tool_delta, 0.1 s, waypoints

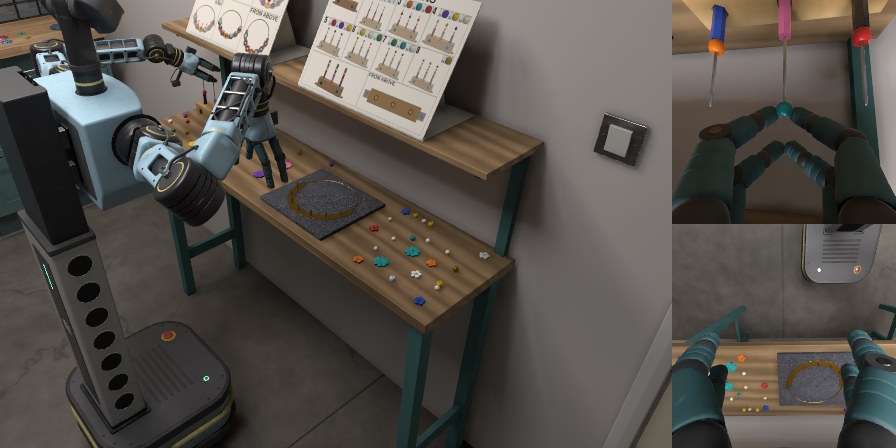R -165 635 1095, 0 100 0, -67 0 74, 112, tips 19 -66 131, 19 66 131, -19 66 131, -19 -66 131. L -413 726 1890, 70 54 47, -56 0 83, 9, tips 18 13 131, 19 -13 131, -19 -7 130, -19 8 130. Base. Camera 1706, 0 58 81, 100 -1 0

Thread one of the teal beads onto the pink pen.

R499500500501500500500r500500500 L525501516501500500491t500497499i501506498m500500500r500499499 B500501500
